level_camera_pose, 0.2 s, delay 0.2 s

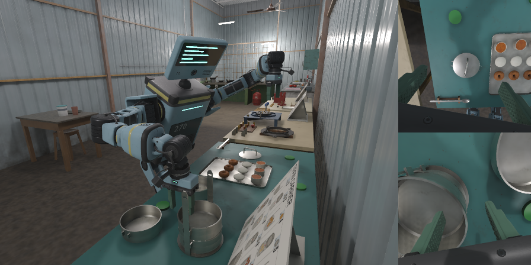R -69 437 622, 1 100 1, -87 1 50, 62. L 412 163 1231, 0 100 0, -65 0 -76, 110. Base. Camera 534, -1 28 96, 100 3 0
R483609405501600501413501550062 L603541558500600500435500424110 B500500500

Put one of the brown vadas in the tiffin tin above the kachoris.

R486593412501600501411500546062
